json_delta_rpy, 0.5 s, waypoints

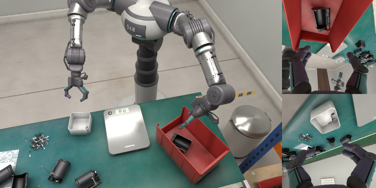R 504 -28 913, 53 23 -82, -25 96 11, 47, tips 0 -30 84, 8 29 86, -8 29 86. L 379 387 946, 20 -39 -90, 96 -8 25, 71, tips 0 42 96, 8 -40 97, -8 -40 97. Camera 809 466 1613, -52 -33 -79, -53 85 0

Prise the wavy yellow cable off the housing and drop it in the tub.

{"done": true}
